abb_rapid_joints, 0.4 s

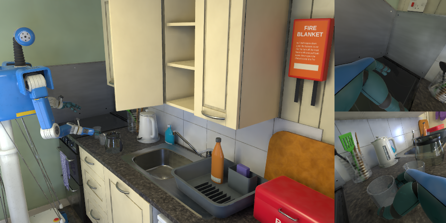R joints 4 6 -48 81 -61 -63 162, 527 -37 945, 79 34 -50, 39 -92 0, 54, tips 15 12 125, 21 81 126, 4 80 125. L joints -7 42 -39 133 -30 -65 135, 466 164 1112, 67 -50 -54, -60 -80 0, 96, tips 15 12 123, 21 -105 125, 4 -106 125. Torso joints 860. Base. Camera -408 -2090 1766, 60 74 -28, 77 -63 -2
T_ROB_R: MoveAbsJ [4.0,6.5,-48.1,81.3,-61.4,-63.4,161.5], vmax, fine, tool0;
T_ROB_R: g_MoveTo 54.2;
T_ROB_R: Set_thumb [15.0,11.5,124.5];
T_ROB_R: Set_index [20.7,81.3,125.5];
T_ROB_R: Set_middle [3.9,80.1,125.1];
T_ROB_L: MoveAbsJ [-6.6,42.2,-39.0,133.3,-29.5,-64.7,135.4], vmax, fine, tool0;
T_ROB_L: g_MoveTo 96.0;
T_ROB_L: Set_thumb [15.0,11.8,122.8];
T_ROB_L: Set_index [21.3,-104.7,124.6];
T_ROB_L: Set_middle [3.8,-106.1,125.4];
Set_torso [860.3];
Set_base [0.0,0.0,0.0];

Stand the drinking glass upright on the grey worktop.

T_ROB_R: MoveAbsJ [4.2,6.2,-48.2,79.4,-62.1,-62.7,163.3], vmax, fine, tool0;
T_ROB_R: g_MoveTo 39.3;
T_ROB_R: Set_thumb [16.9,31.7,122.2];
T_ROB_R: Set_index [21.0,68.4,124.3];
T_ROB_R: Set_middle [4.0,72.5,123.3];
T_ROB_L: Set_thumb [15.0,11.9,122.8];
T_ROB_L: Set_index [21.3,-105.8,124.5];
T_ROB_L: Set_middle [3.8,-106.3,125.4];
Set_base [0.0,0.2,0.0];
